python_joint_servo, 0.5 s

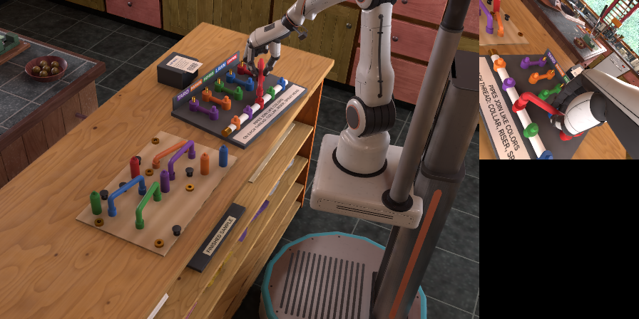R joints 56 9 117 35 56 -114, 447 -325 113, 2 0 -100, 98 19 2, 10, tips 21 51 176, 34 82 178, 9 82 178, -15 61 79, -31 60 72. Torso joints 511. Base. Camera 160 1437 1234, 15 -74 -65, -97 -23 5
arm.servo_j([0.971, 0.165, 2.044, 0.605, 0.981, -1.994])
arm.gripper.move(0.010)
arm.move_thumb(0.021, 0.051, 0.176)
arm.move_index(0.034, 0.082, 0.178)
arm.move_middle(0.009, 0.082, 0.178)
arm.move_ring(-0.015, 0.061, 0.079)
arm.move_little(-0.031, 0.060, 0.072)
torso.move(0.511)
base.move(0.000, 0.000, 0.000)

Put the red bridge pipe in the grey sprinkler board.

arm.servo_j([0.974, 0.183, 2.057, 0.633, 0.959, -2.022])
arm.gripper.move(0.000)
arm.move_thumb(0.024, 0.081, 0.165)
arm.move_index(0.031, 0.068, 0.173)
arm.move_middle(0.008, 0.068, 0.171)
arm.move_little(-0.030, 0.059, 0.072)
